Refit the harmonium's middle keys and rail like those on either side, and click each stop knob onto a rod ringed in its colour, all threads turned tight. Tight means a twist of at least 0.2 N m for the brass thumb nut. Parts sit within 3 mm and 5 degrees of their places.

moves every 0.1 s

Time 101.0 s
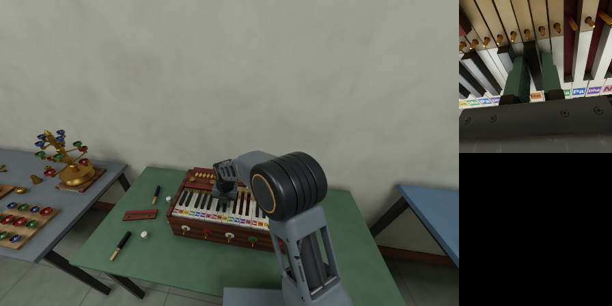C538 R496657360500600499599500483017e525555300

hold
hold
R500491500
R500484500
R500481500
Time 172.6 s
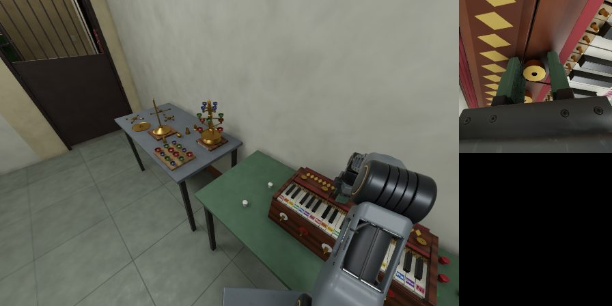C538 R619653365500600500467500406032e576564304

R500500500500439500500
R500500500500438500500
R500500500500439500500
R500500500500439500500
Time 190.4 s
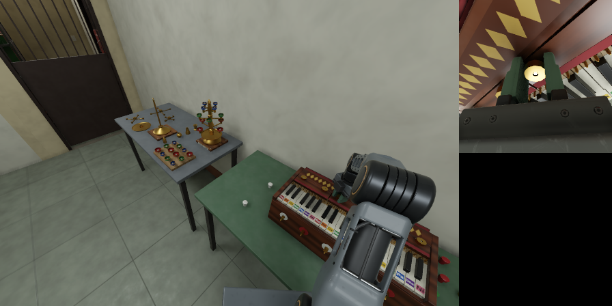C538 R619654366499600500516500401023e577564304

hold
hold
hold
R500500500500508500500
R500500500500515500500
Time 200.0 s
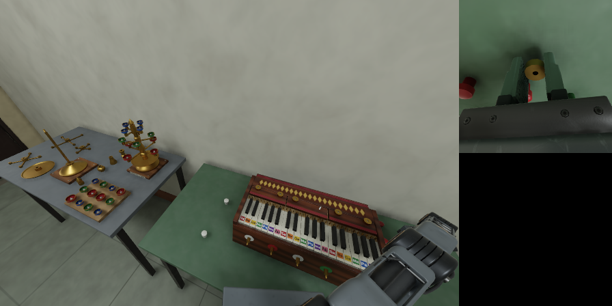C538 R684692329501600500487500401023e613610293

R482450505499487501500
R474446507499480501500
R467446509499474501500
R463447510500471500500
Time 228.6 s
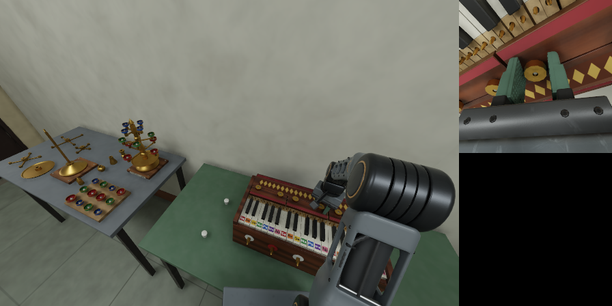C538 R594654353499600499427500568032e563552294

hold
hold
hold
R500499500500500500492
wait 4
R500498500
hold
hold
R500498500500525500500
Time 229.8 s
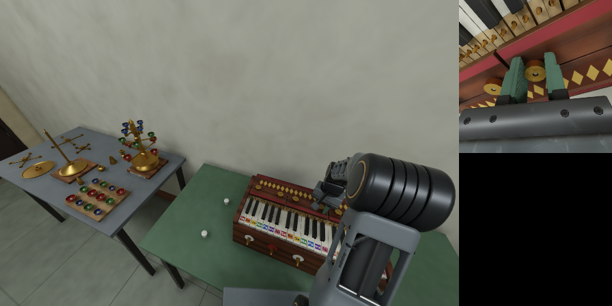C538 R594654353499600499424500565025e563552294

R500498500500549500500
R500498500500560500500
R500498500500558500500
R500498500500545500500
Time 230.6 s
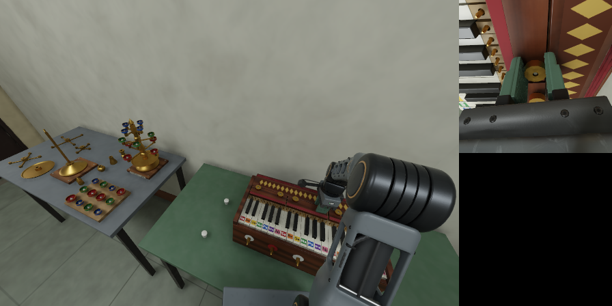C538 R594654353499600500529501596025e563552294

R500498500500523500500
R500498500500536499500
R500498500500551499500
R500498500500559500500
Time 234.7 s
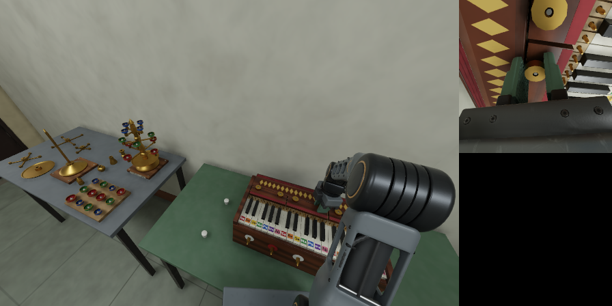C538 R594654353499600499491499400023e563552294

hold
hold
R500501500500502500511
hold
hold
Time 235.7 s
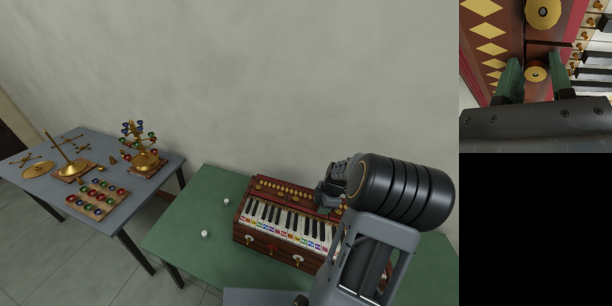C538 R594654353499600499487499401034e563552294

R503489500501502500500
R509478501502506499520
R527478502506516498500
R545486504510526498500
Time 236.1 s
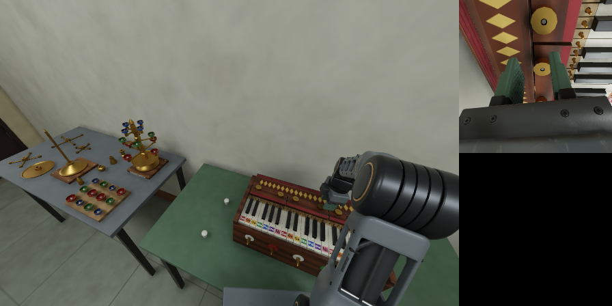C538 R602647354501600505471506404035e564550291

R558491505513533498500
R562494505515536499500
R563495505517537501500
R564496505518537502500
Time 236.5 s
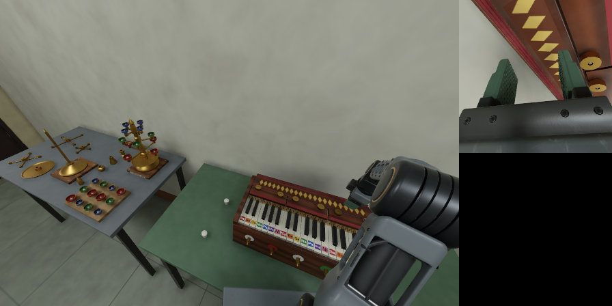C538 R627644356509597525428523435054e572552290

R565498506518537504500
R564501506519536506500
R564504506520535508500
R563507505520533509500
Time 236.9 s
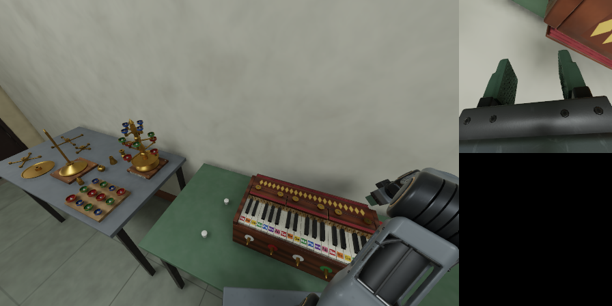C538 R651645359516590541405526480054e584560290

R557517505519529509500
R550529505518525509500
R538542504514519507500
R529552503510514506500
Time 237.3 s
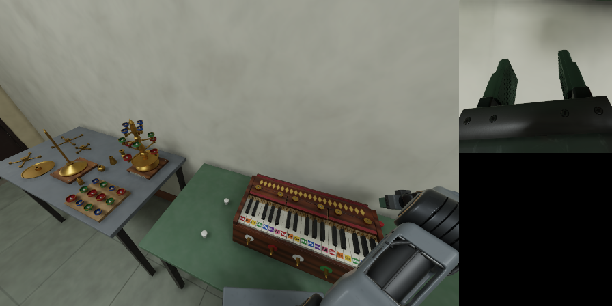C538 R673658361523580555403511523054e598574293

R523559503509511505500
R521557502508510505500
R517547501507508504500
R513535502505506503500
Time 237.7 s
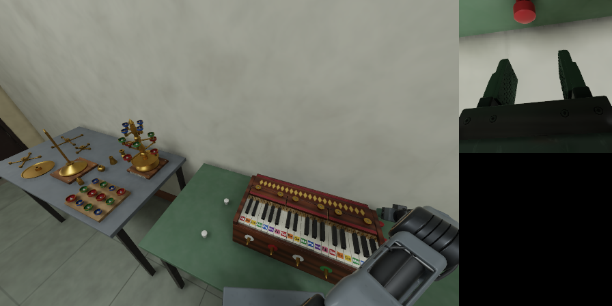C538 R681679361525576560407501537054e608592295

R507519501503504501500
R502507501
hold
hold
hold
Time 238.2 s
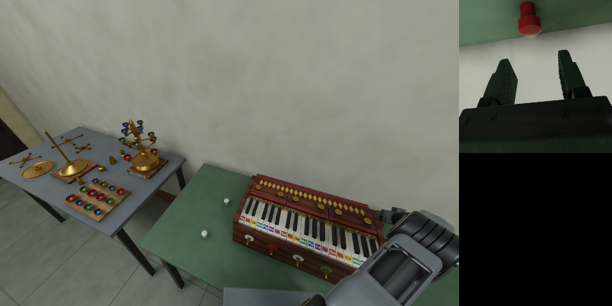C538 R682683361526575561408500539054e609597295

R500509501500499500486
R500518501
R500521501500500501500
R500516500
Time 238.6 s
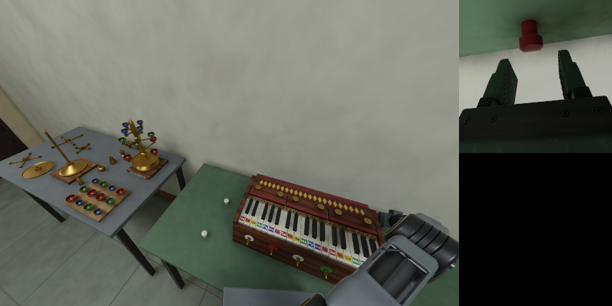C538 R682688362525575561408500538054e610601296

R500514500
R500514500
R500510500
R500506500
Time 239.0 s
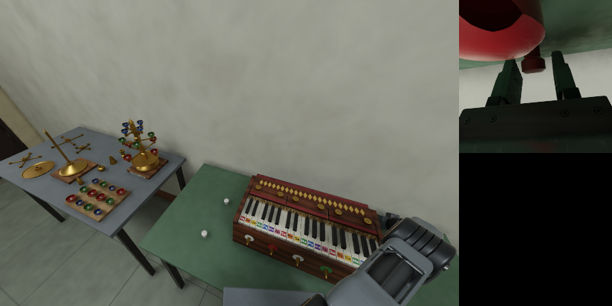C538 R682693362525575561408499538040e611606296

hold
hold
R500500500500500500460
hold
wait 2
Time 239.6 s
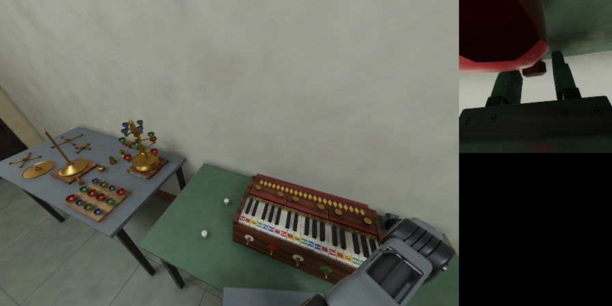C538 R683694362525575561408500538038e611606296

hold
hold
hold
hold
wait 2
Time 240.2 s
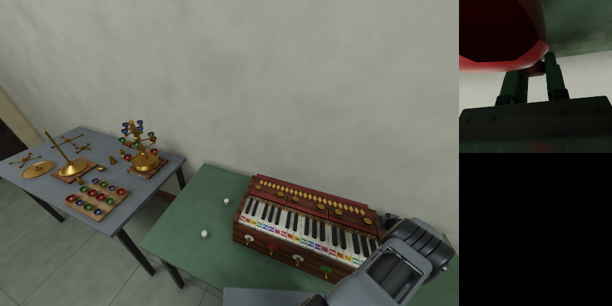C538 R683694362525575561408500538025e611606296

R499487500
R498472499500499499500
R492458492499494496500
R483452484498488493500
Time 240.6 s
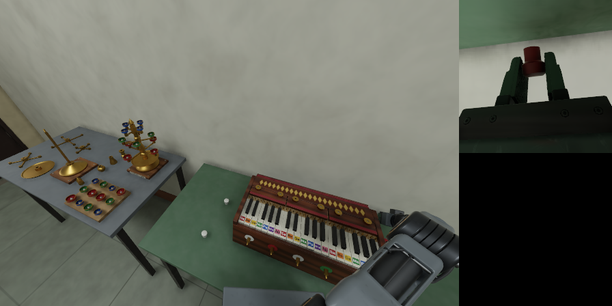C538 R680682359525575562406504533025e609597295

R476450477498482491500
R471451472499479489500
R468452469499477487500
R466453468499475485500
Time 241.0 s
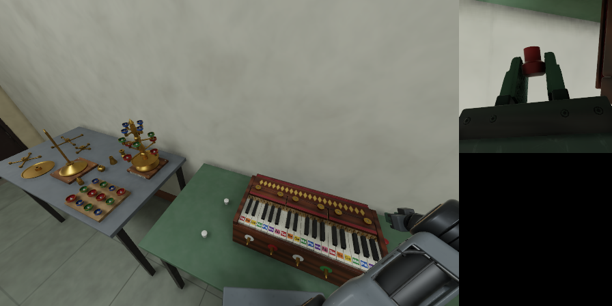C538 R668661348518572567402521504025e602573286

R464459466499474484500
R461466463500472482500
R458474459501470480500
R456481457503469478500
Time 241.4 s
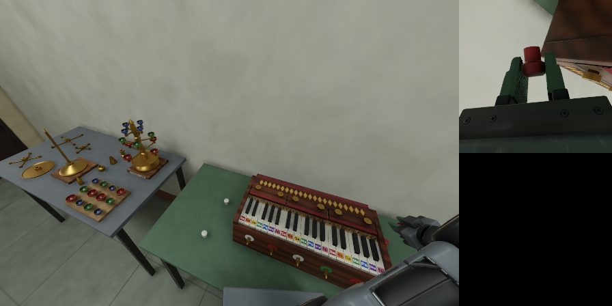C538 R652647332509567573418547467025e590557275

R454489456504469477500
R453495456505469475500
R453500455505470474500
R454502455506471474500
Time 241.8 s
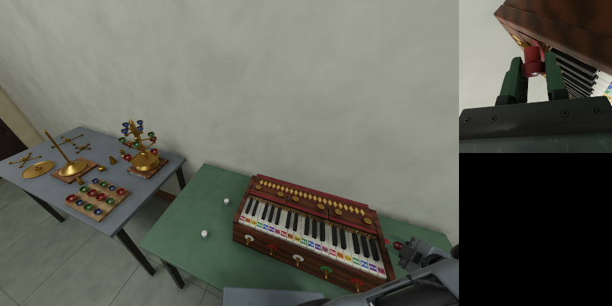C538 R633645313499560580461574445025e581550265

R453502454508471473500
R453502455509472472500
R453504455510473471500
R454510455511474472500
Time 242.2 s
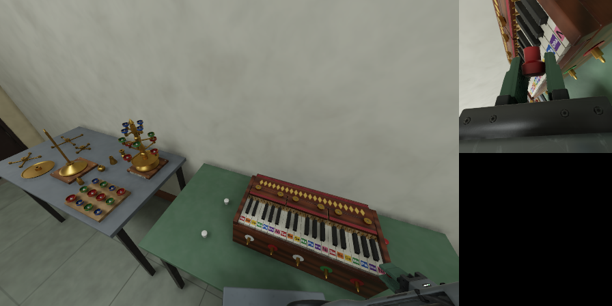C538 R613646294490550586516586451025e576547256

R459523459511478474500
R465536465510482477500
R470546471508485481500
R476552477507488484500
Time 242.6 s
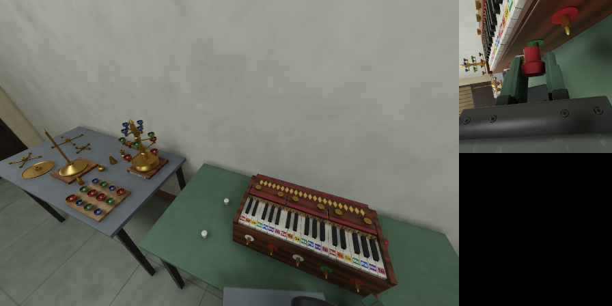C538 R600659281484543589549582470025e588555243

R488552490504493490500
R498546503
R505528515
R508511521
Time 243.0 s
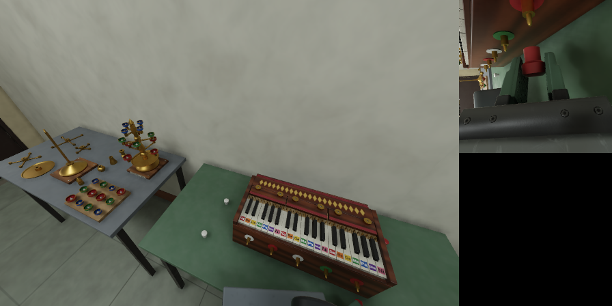C538 R598677282482541589557578476025e603571238

R506502515
R503500505500500500500
hold
hold
R500500501
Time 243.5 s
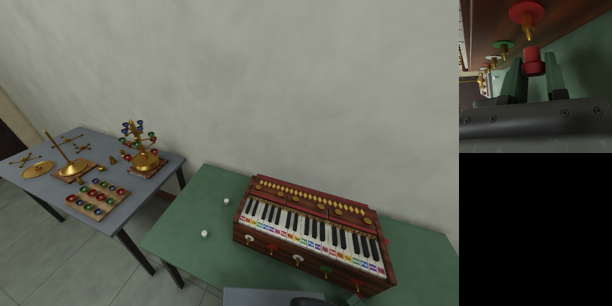C538 R600677285482541589558578476025e605572241

R502499502
R503499503500500501500
R503499503
R502500504
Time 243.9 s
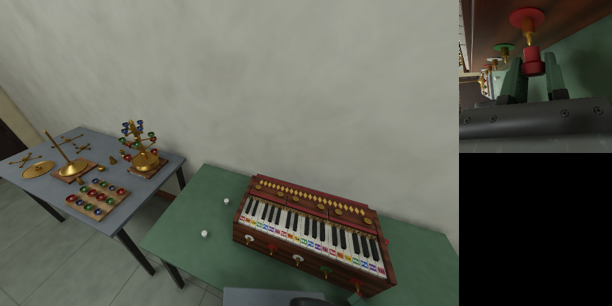C538 R601677286481541589557579476025e605571242

R502500504
R502500504
R502499504
R502500505
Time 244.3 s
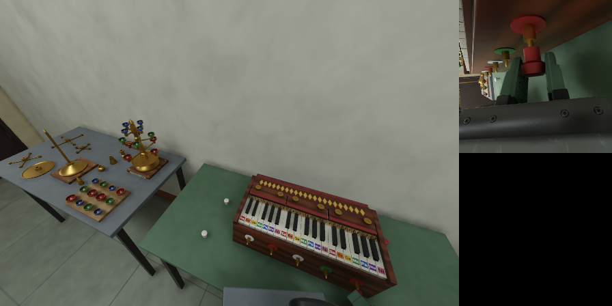C538 R602677288481541589557579476025e605571244

R502500505
R501500504
hold
R500500501
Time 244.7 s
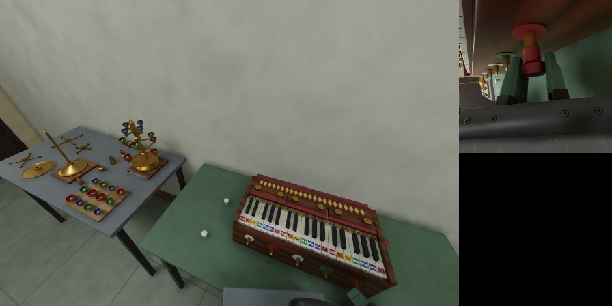C538 R602677289481541589557579476025e606571245

R500500500
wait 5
R501500502
R502500504
R503500506
R503500508
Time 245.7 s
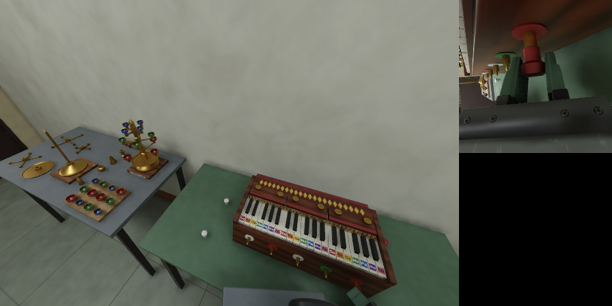C538 R602677290481541589557579476025e606571246

R504500508
R504500509
hold
hold
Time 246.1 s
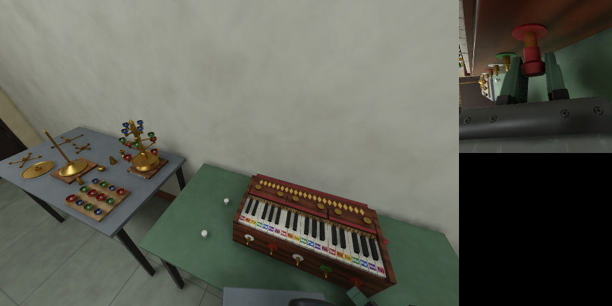C538 R602677290481541589557579476025e606571247

R502500503
R500500499
R499500499
R499500499
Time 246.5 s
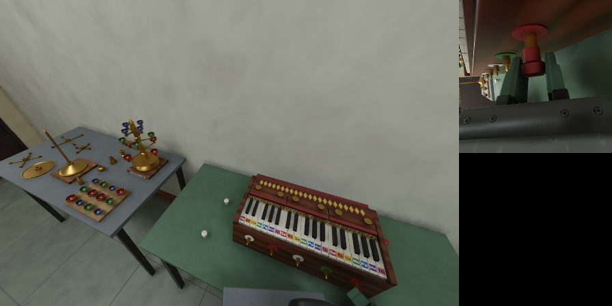C538 R602677289481541589557579476025e605571245

R499500499
hold
R499500499500500500511
hold
R500500500
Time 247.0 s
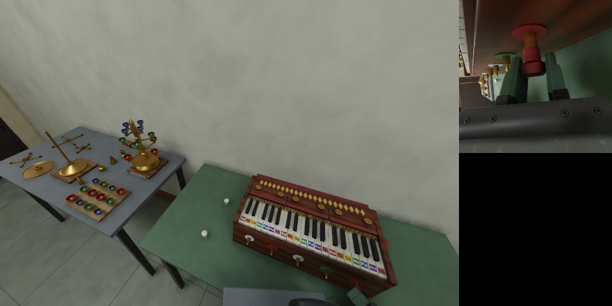C538 R602677289481541589557579476030e606571245

hold
hold
hold
hold
hold
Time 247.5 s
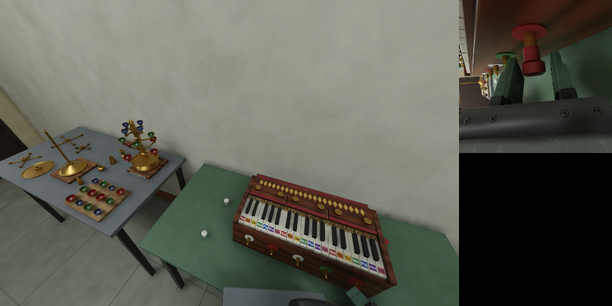C538 R602677289481541589557579476036e606571245

R495500490
R491498481
R491489479
R493478484
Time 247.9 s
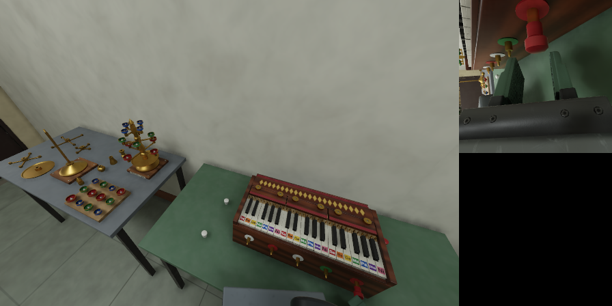C538 R599674282482541589557579476036e603570240

R496464492
R498455497
R499459500
R500469501
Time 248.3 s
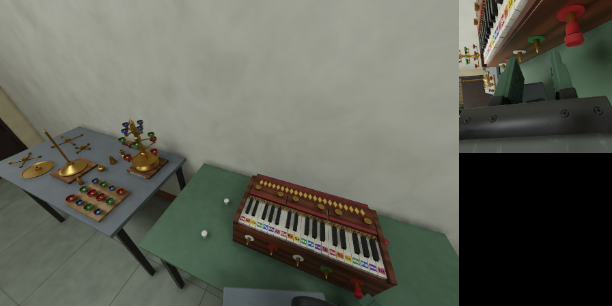C538 R599659281482541589557578475036e589556242

R500483501
hold
R500499500
hold
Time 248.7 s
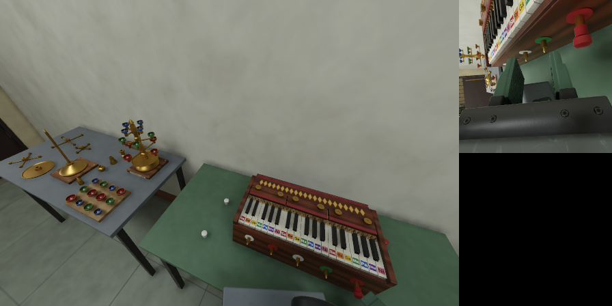C538 R599654281481541589557579476036e584552244

hold
hold
B496500497
B484500491
B468501480
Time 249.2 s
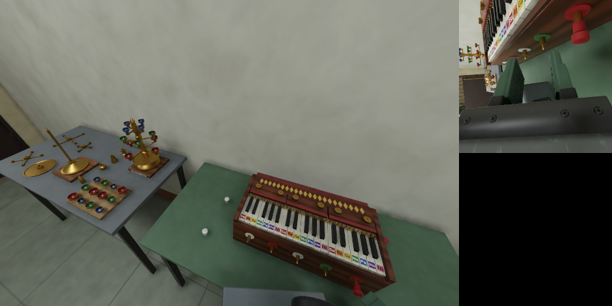C538 R598655281481541589557579476036e584553245

B454502466
B447503458
B448503461
B456503467
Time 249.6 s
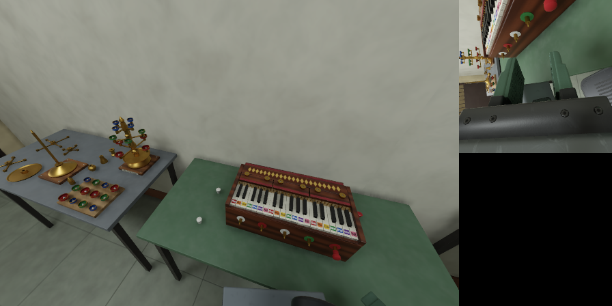C538 R599654281481541589557579476036e584553247

B470502476
B485502488
hold
hold
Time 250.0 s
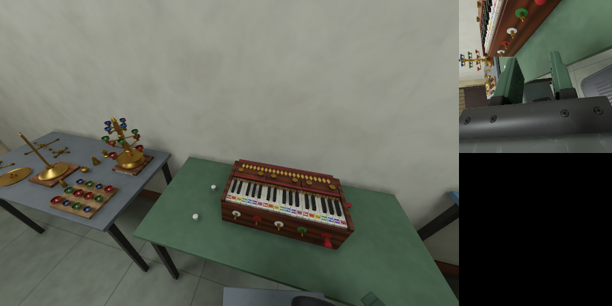C538 R599654281481541589557579476036e584553244

hold
hold
hold
hold
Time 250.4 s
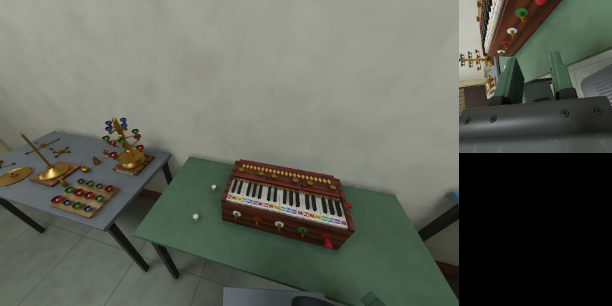C538 R599654281481541589557579476036e584553244

hold
hold
R508498514492504505518 B500500500
R517496529484508511500
